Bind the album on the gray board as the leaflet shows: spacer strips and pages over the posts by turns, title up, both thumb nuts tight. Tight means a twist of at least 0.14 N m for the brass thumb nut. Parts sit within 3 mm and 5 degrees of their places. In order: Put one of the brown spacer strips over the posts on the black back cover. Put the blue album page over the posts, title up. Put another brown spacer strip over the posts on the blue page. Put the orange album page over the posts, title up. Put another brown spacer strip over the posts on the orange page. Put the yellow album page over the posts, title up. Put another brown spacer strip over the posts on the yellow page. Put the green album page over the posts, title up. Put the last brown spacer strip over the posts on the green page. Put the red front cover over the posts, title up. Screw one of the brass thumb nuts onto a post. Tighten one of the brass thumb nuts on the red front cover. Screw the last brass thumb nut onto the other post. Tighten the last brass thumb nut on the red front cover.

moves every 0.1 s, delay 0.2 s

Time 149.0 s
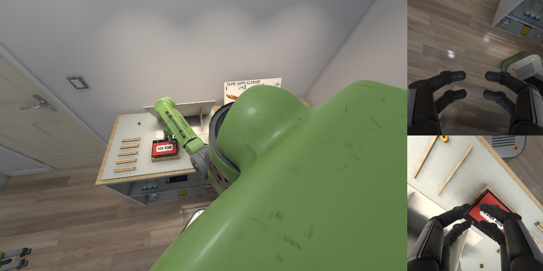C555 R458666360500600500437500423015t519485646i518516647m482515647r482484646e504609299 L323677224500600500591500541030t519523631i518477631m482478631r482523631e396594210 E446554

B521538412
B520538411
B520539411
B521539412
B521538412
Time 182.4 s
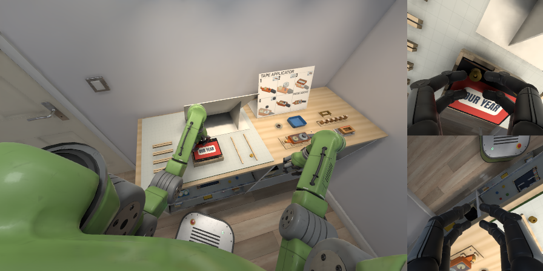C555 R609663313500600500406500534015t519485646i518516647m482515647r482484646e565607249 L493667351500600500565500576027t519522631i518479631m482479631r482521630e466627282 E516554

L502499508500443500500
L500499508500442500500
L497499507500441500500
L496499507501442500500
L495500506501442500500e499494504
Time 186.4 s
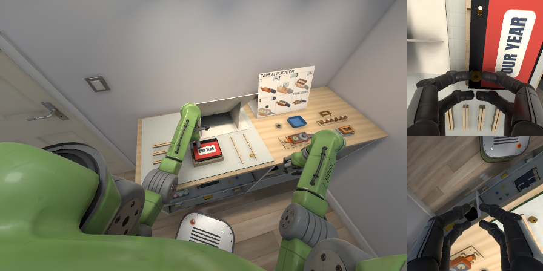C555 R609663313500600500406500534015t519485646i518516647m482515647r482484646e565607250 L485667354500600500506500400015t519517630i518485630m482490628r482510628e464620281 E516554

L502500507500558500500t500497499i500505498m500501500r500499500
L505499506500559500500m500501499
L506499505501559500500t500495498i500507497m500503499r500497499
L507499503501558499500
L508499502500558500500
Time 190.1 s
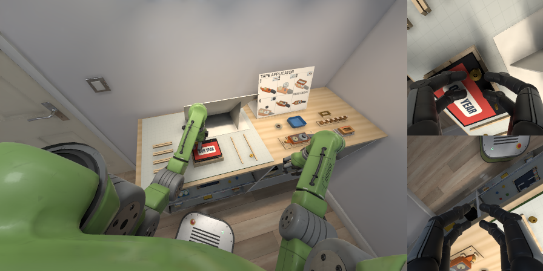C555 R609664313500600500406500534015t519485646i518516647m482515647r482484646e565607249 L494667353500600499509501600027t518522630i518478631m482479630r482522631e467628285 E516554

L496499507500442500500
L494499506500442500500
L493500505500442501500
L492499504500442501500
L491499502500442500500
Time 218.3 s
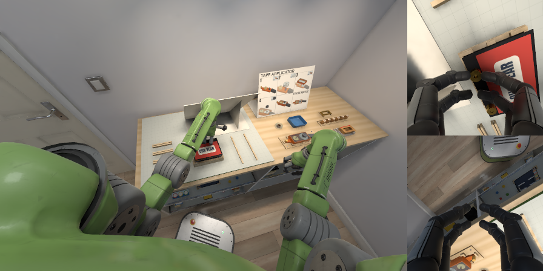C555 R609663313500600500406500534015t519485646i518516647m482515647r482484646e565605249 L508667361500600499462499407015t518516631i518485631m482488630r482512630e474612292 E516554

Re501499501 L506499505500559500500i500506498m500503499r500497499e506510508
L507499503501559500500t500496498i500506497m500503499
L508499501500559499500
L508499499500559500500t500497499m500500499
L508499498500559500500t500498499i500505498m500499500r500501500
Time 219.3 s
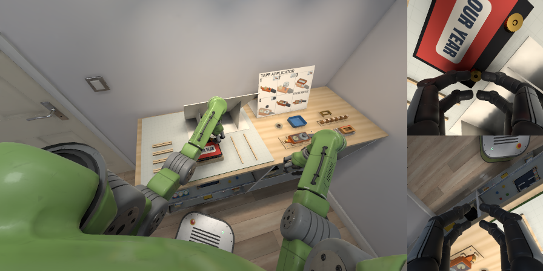C555 R609663313500600500406500534015t519485646i518516647m482515647r482484646e565605249 L515667361500600499444501583015t518516631i518485631m482489629r482511629e478619296 E516554

L500499491500559499500t500498499i500503498
L498499491500559499500t500497499i500504498m500501500r500499500
L496500491500559500500i500505497m500502499r500498499
L494500492500559500500t500497499i500506497
L493500493500559500500
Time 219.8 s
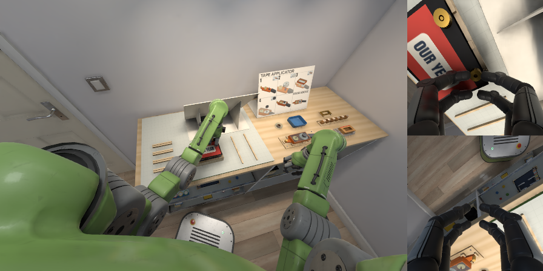C555 R609663313500600500406500534015t519485646i518516647m482515647r482484646e565605249 L515667357500600500547500588015t518516630i518485631m482489630r482511629e478624293 E516554

L494499495500546500500t500499499i500503499
L497499497500523500500t500501500i500500501m500499501r500501501
Li500499500m500498501r500502501
Lt500502500i500498500m500497501r500503501
Lt500502500i500498499m500496500r500504500
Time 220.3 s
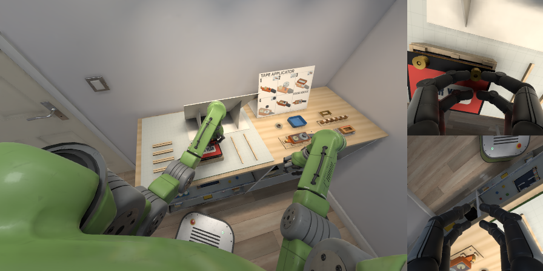C555 R609663313500600500406500534015t519485646i518516647m482515647r482484646e565605249 L514667355500600500590500543016t518517631i518484632m482489629r482511629e477627291 E516554

Lt500503500i500497500m500496500r500504500
Lt500504500i500494499m500492500r500508500
Li500496500m500493501r500507501
Lr500506501
hold
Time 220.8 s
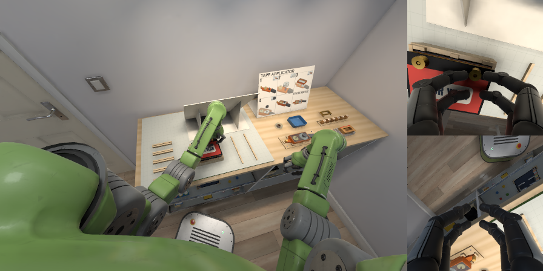C555 R609663313500600500406500534015t519485646i518516647m482515647r482484646e565605249 L514667355500600500590500543026t518521630i518479631m482481630r482518630e477627291 E516554

hold
Lm500499500
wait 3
Re501499501 L501498501500483499500e502500504
L503497503500464499500
L504497505500450500500
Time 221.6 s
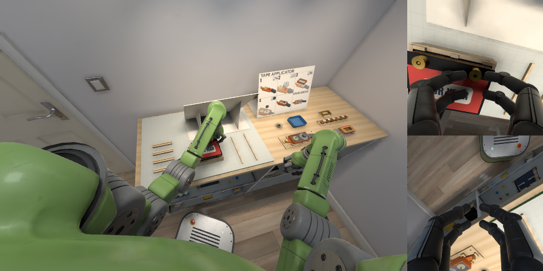C555 R609663313500600500406500534015t519485646i518516647m482515647r482484646e565605249 L514667355500600500586500551027t518522631i518479631m482479630r482521630e477627292 E516554

L504498506500444500500
L503498507500442500500
L501499508500441500500
L499499508500441500500
L497499508500441500500e501492505
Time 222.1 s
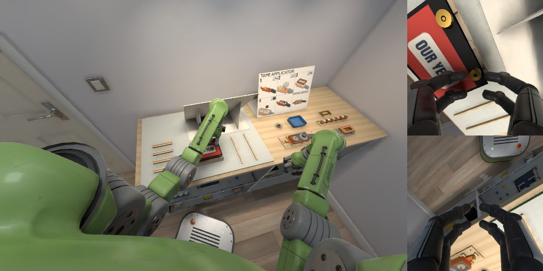C555 R609663313500600500406500534015t519485646i518516647m482515647r482484646e565605249 L516666359500600499503500600027t518522631i518479631m482479630r482521630e478622294 E516554

L495499507500441500500e500494506
Re501504501 L493499506500441500500
L492499505500441500500
L491499503500441500500
L491499501500441500500
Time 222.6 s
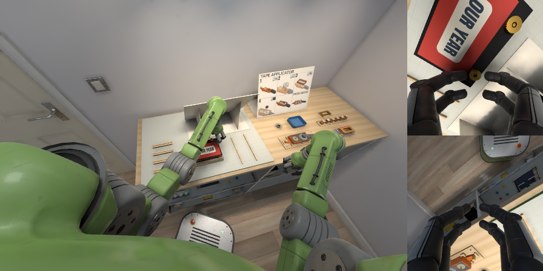C555 R609664313500600500406500534015t519485646i518516647m482515647r482484646e565607249 L514667363500600499413501550027t518522631i518479631m482479630r482521630e478618296 E516554

L490499500500441500500
L490500498500442500500
L491500496500442501500e496497497
L492499494500441501500
L494499493500441500500
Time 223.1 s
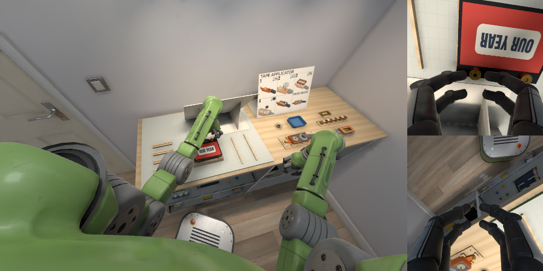C555 R609664313500600500406500534015t519485646i518516647m482515647r482484646e565607249 L509667363500600500415500447027t518522631i518479631m482479630r482521630e475615294 E516554

L495500491500441500500
L496499490500441500500
L498499490500441500500
L500499490500441500500
L503500491500441500500
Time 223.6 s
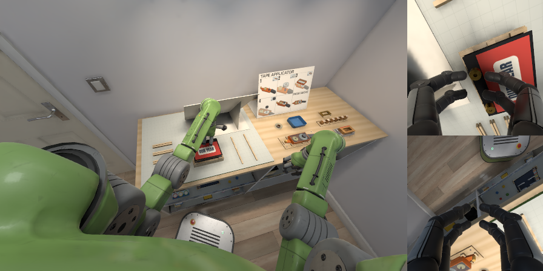C555 R609664313500600500406500534015t519485646i518516647m482515647r482484646e565607249 L507667359500600500507500400027t518522631i518479631m482479630r482521630e473611290 E516554

L505500492500441500500e501494496
Re500501501 L506500493500441500500e502494498
L506500494500441500500t500497500i500503499m500503500r500498500
L507501496500441500500t500494500i500505499m500505500r500496500
L507502497500445500500i500505500r500496500
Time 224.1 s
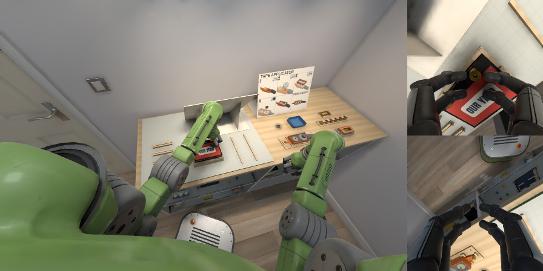C555 R609665313500600500406500534015t519485646i518516647m482515647r482484646e565607249 L510668355500600500591500459026t518522630i518479631m482479630r482521630e473607287 E516554

L505501498500466500500i500505500m500505500r500496500
L501500499500487500500t500498500i500504500m500504500r500496500
Lt500501499i500502499m500502499r500499499
Lt500499498i500505497m500504497r500496498
Lt500496497i500508495m500507496r500493496
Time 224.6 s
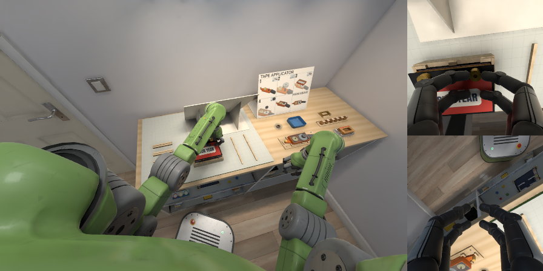C555 R609665313500600500406500534015t519485646i518516647m482515647r482484646e565607249 L512668355500600500599500511017t518517631i518484631m482486630r482515630e474604288 E516554

Li500508496
L498499499500510499500t500494498i500509497m500506498r500494498
L496499499500527499500t500494498i500509497m500504499r500496499
L493499500500543500500t500493498i500510497r500497500e498509500
Re500498501 L492500502501553500500i500510496m500502500e498511501
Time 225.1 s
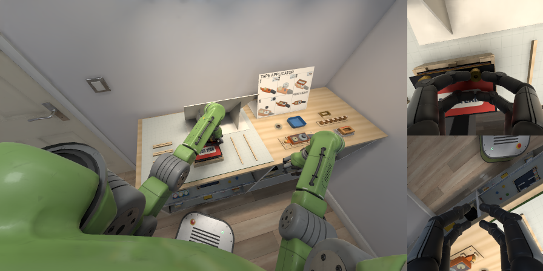C555 R609664313500600500406500534015t519485646i518516647m482515647r482484646e565607249 L511668355501600499600499493015t518516630i518485630m482493626r482508626e473605287 E516554

L492500504500557500500t500495498m500501501r500499501
L493500505500559500500t500496498i500507497m500499501r500501501
L494500507500559500500t500497499i500506498m500497502r500503502
L495500508500559500500t500498499i500505498
L498500508500559500500i500504499m500497502r500504502
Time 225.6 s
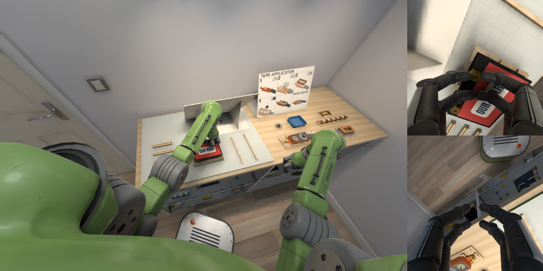C555 R609663313500600500406500534015t519485646i518516647m482515647r482484646e566606250 L508667357500600500546500411014t518516630i518485631m482493628r482508628e473608289 E516554

L499500508500559500500t500498499i500503499m500497501
L501500508500560499500
L503500507500559499500i500502499r500502500
L504500506501559500500
L506500504501559500500i500503499r500500499
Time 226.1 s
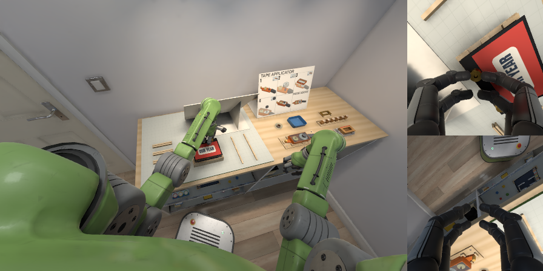C555 R609663313500600500406500534015t519485646i518516647m482515647r482484646e565606249 L508667362500600499443499418015t518516631i518485631m482489630r482512630e474612293 E516554

L507500503500559500500t500497499i500505498m500502499r500498499
L508500501500559500500t500496499i500507497m500503499r500497499
L508499499501559499500m500503498r500497499
L508499497501559499500m500502499
L507500496500560500500
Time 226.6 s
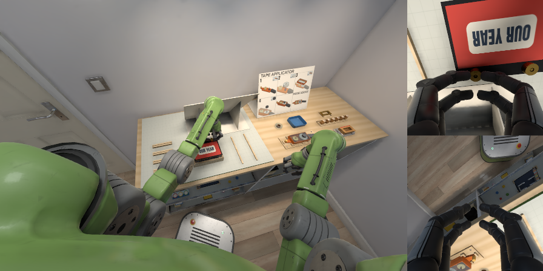C555 R609663313500600500406500534015t519485646i518516647m482515647r482484646e565606249 L512667363500600499401500511014t518515631i518485631m482491629r482511629e477615296 E516554

L506500494500560500500t500498499i500505498m500499501r500501501
L505500492500559500500m500498501
L503500491500559499500t500499499i500504499r500502501
L501500491500559499500i500503499m500498501r500502501
L500500491500559499500m500498501r500502501
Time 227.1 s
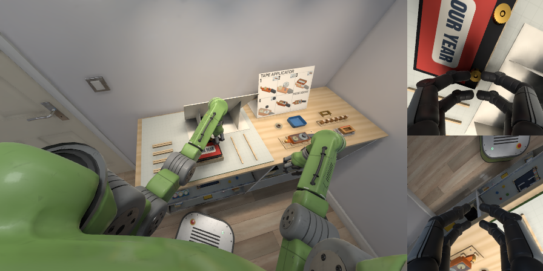C555 R609663313500600500406500534015t519485646i518516647m482515647r482484646e565606249 L516667361500600499464501593014t518516631i518485631m482490629r482511629e478618295 E516554

L498500491500559500500
L496500491500559500500
L494500492500559499500t500498499i500504498m500501499r500499499
L493500493500559499500i500505498
L494499495500546500500t500499500i500502499m500501500r500499500
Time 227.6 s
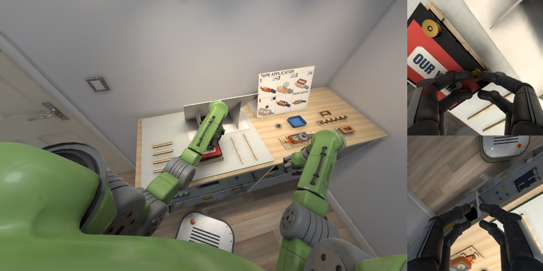C555 R609663313500600500406500534015t519485646i518516647m482515647r482484646e565606250 L515668356500600499565500576015t518516630i518485631m482489630r482512630e477623292 E516554

L496500498500523500500t500500501i500500501m500499500r500501500
L499500499t500501500i500499500m500498501r500502501
Lt500502500i500498500m500497501r500503501
Lt500503499i500497499m500497500r500503500
Lt500503500i500497500m500496500r500504500
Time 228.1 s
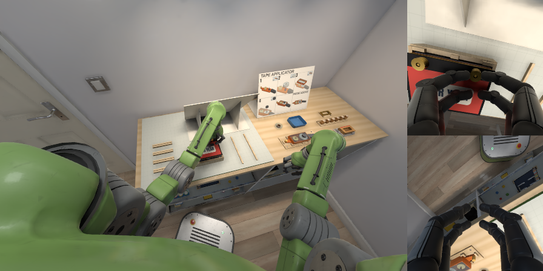C555 R609663313500600500406500534015t519485646i518516647m482515647r482484646e565606249 L513668355500600500591500543017t518517631i518484631m482488630r482513630e476625291 E516554

Lt500504500i500495500m500492500r500507500
Lm500493501
Li500498500
hold
hold
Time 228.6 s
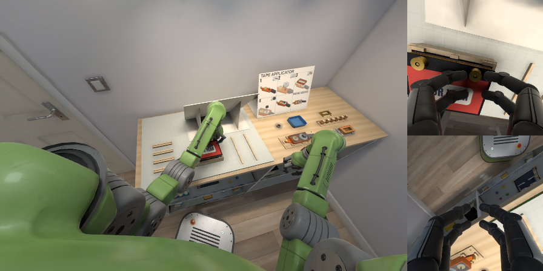C555 R609663313500600500406500534015t519485646i518516647m482515647r482484646e565606249 L513668355500600499590500543027t518522631i518478631m482480630r482521630e476625291 E516554

Lm500499500
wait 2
L501497501501482500500
L504496503501463500500
L505496504500450500500
L504497506500444500500
L503498507500442500500
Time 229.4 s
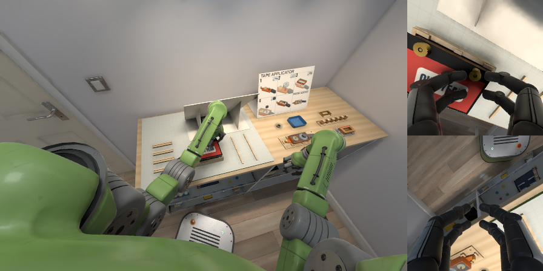C555 R609663313500600500406500534015t519485646i518516647m482515647r482484646e565606249 L515667356500600500563500578027t518522631i518479631m482479630r482521630e477623292 E516554

L501499508500441500500
L499499508500441500500
L497499508501441500500
L495499507501441500500
L493499506500441500500e498494504
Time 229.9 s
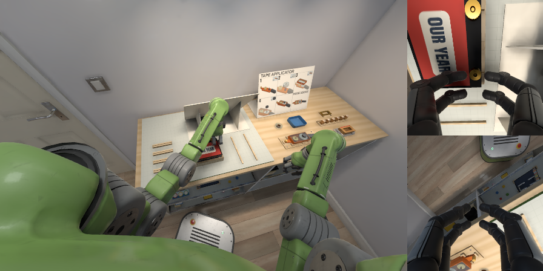C555 R609663313500600500406500534015t519485646i518516647m482515647r482484646e565606249 L516666361500600500461500592027t518522631i518479631m482479630r482521630e478616295 E516554

L492499504500441500500
L492500503500441499500
L491500501501441500500
L490499500500441500500
L490499497500442500500
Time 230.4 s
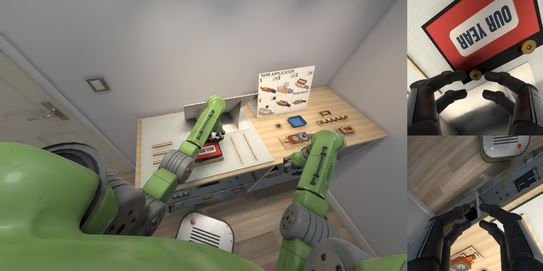C555 R609663313500600500406500534015t519485646i518516647m482515647r482484646e565606249 L512666363500600500400500508027t518522631i518479631m482479630r482521630e476612295 E516554

L491499496500441500500
L492500494500441500500
L493499493500441500500
L495499491500441500500e496496493
L497499490500441500500
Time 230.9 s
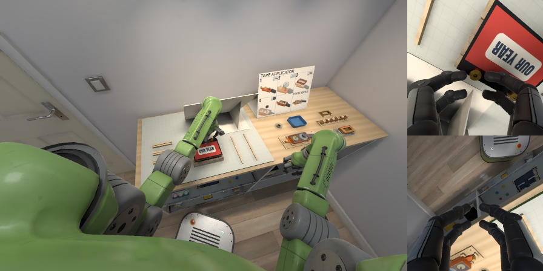C555 R609663313500600500406500534015t519485646i518516647m482515647r482484646e565606249 L508666362500600500445500416027t518522631i518479631m482479630r482521630e474608292 E516554

L499500490500441500500
L500500491500441500500
L502499491500442500500e499496495
L504499491500441500500e500501496
L506500493500441500500e502503497
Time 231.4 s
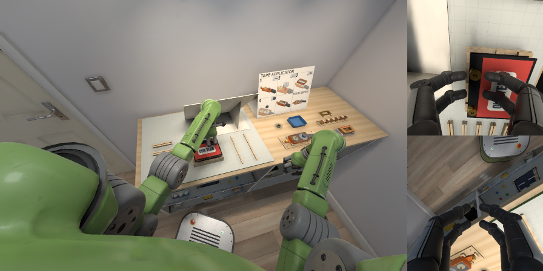C555 R609663313500600500406500534015t519485646i518516647m482515647r482484646e565606249 L508666357500600500548500412027t518522631i518479631m482479630r482521630e473605288 E516554

L506501494500441500500t500497500i500503500m500503500r500498500e503500499
L507502496500441500500t500494500i500505500m500505500r500496500e503499501
L508502498500445500500i500505500r500496500e504499502
L505502499500465500500t500496500i500505500m500505500r500496501e503500502
L501500499t500497500i500501500m500504500r500496501e501500501
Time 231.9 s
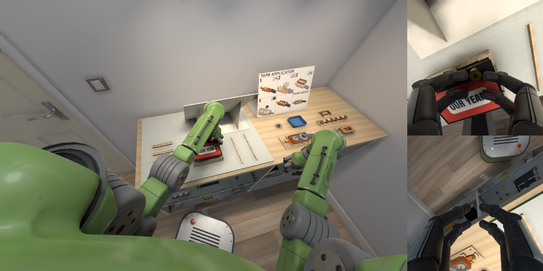C555 R609663313500600500406500534015t519485646i518516647m482515647r482484646e565606250 L512667355500600500600500499019t518517631i518482631m482482630r482518630e474605287 E516554

Lt500502500i500501499m500501500r500499500
L499499499500500500500t500500498i500505497m500503498r500497498
Lt500497497i500509496m500506497r500494496
Lt500495497i500510495m500507496r500493496
L499499499501503500500
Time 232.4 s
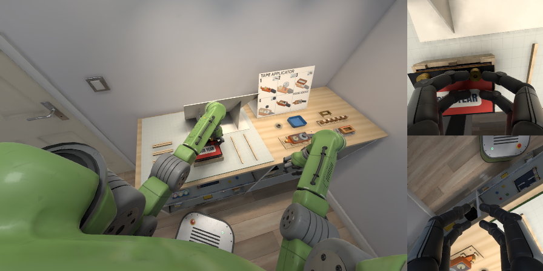C555 R609663313500600500406500534015t519485646i518516647m482515647r482484646e565606249 L512667355500600500599500511016t518517630i518485630m482487629r482513629e474605288 E516554

L497499499501518499500t500493498i500510496m500505498r500495498
L494499500500535500500
L492499501500549500500
L492499502500556500500t500494497m500501500r500499500
Re501499501 L492500504500558500500t500496498i500508497m500499502r500501502e499512504
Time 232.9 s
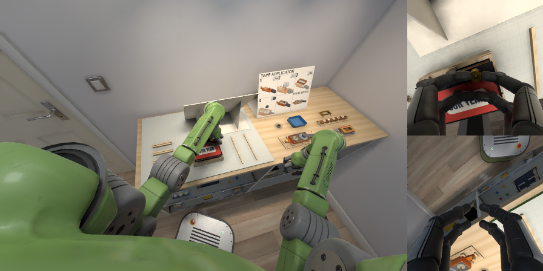C555 R609663313500600500406500534015t519485646i518516647m482515647r482484646e565606249 L510667355500600500594500467014t518516631i518485631m482494626r482507626e473607287 E516554

L493500506500559500500t500497498i500506497m500497502r500503502
L495500507500559500500t500498499i500505498m500497502r500503502
L496500507500559500500i500504498m500496501r500504501
L498500508500560500500t500498499i500503499m500497501r500503501
L500499508500560500500m500497501r500503501
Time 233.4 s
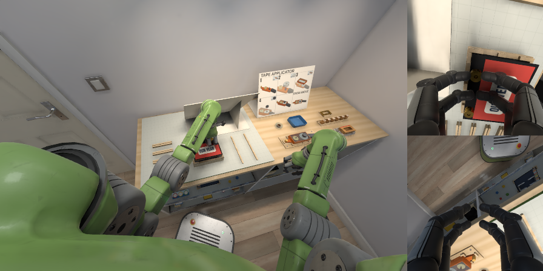C555 R609663313500600500406500534015t519485646i518516647m482515647r482484646e565605249 L507667359500600500516500401015t518517631i518485631m482491629r482510629e473611290 E516554

L502499507500559500500m500499501r500501501
Re501499501 L504500506500559500500t500497499i500505498m500501500r500499500e505510509
L506500505501559500500t500496498i500506497m500503499r500497499
L507499504501559500500
L507499502500559500500
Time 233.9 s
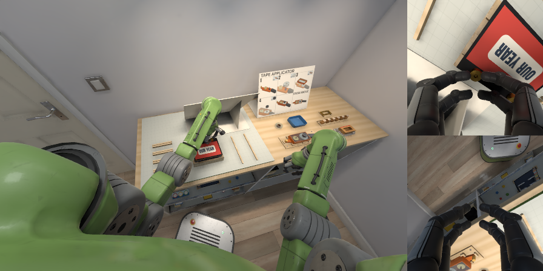C555 R609663313500600500406500534015t519485646i518516647m482515647r482484646e565605249 L509667363500600500420500440014t518516630i518486631m482489629r482511629e475615294 E516554

L508499500500559500500t500497499
L508499499500559500500i500505498r500501500
L508500497500559500500m500499500
L507500495500559500500t500498499i500504499
L506499493500559499500m500498501r500502501
